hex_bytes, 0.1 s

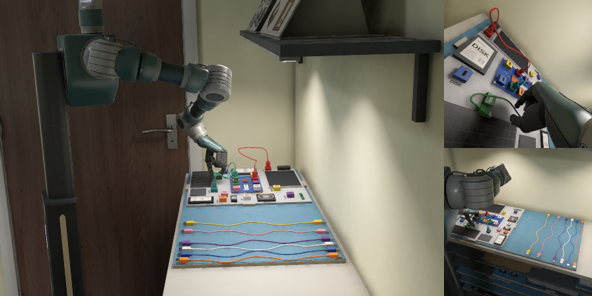R -36 535 1889, -4 97 -26, 97 -2 -23, 5, tips 15 33 125, 15 63 126, 6 43 74, -10 40 66, -22 39 60. Camera 593, -1 23 97, 100 3 0

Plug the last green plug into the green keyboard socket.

800800800800800800FFF8018168008077E9800800800800800800800800800800
